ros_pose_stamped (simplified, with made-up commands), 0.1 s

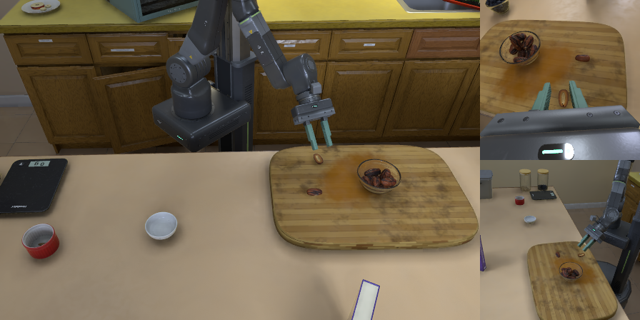R 21 561 101, 29 68 -67, 90 -44 -5, 34. Camera 786 1039 836, -50 -54 -67, -73 69 0
pose: {position: {x: 0.0210, y: 0.5613, z: 0.1013}, orientation: {x: -0.780, y: -0.477, z: -0.330, w: 0.234}}
gripper: {position: 0.0338}

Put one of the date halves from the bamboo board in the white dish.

pose: {position: {x: 0.0223, y: 0.5615, z: 0.0949}, orientation: {x: -0.784, y: -0.472, z: -0.333, w: 0.226}}
